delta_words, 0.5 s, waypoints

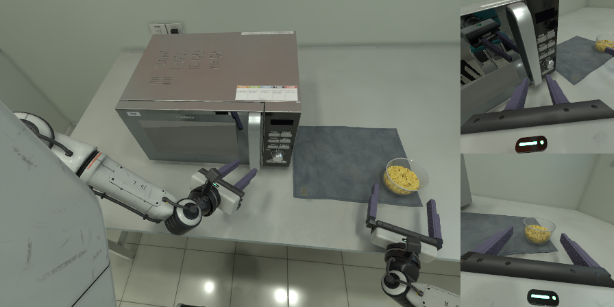R 432 677 282, 41 15 90, 91 -4 -41, 128. L -13 602 353, 49 50 71, 82 1 -57, 48. Camera 741, -7 83 56, 100 9 0

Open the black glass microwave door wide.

R right 2 down 6 near 5 tipaway 1 cw 3 tipleft 2 L right 5 down 7 away 5 ccw 2 tipright 1
